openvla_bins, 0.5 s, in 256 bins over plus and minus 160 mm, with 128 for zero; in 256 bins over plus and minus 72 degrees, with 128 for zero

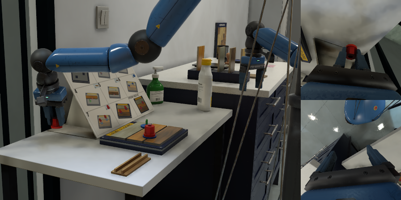R 406 -54 1551, -2 98 21, -78 12 -62, 94. L -316 69 1293, 5 85 53, -98 -7 20, 29. Base. Camera 1290, 2 -98 -21

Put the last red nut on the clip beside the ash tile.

128 128 128 128 128 128 255 190 94 93 129 99 122 70 128 128 128
